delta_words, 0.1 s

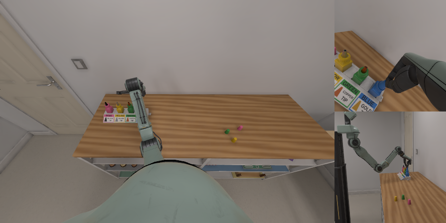R -208 589 605, -1 100 1, -8 -1 100, 0, tips 19 47 149, 23 61 150, 8 52 84, -13 49 74. Base. Head 5 50. Camera 759, 0 77 64, 100 0 0

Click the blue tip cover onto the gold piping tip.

R down 17 away 1 tipnear 1 open 1t501504499i500498499m500500501r500500501 B500500500 E501500
